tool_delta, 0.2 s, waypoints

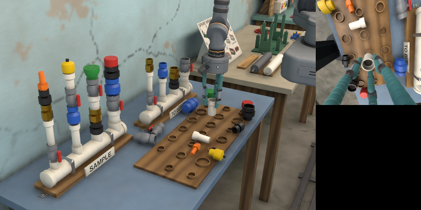R 223 621 1331, -1 100 -1, -100 -1 0, 40. Base. Camera 1504, 0 43 90, 100 0 0

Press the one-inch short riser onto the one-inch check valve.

R500500500500500500461 B500500500
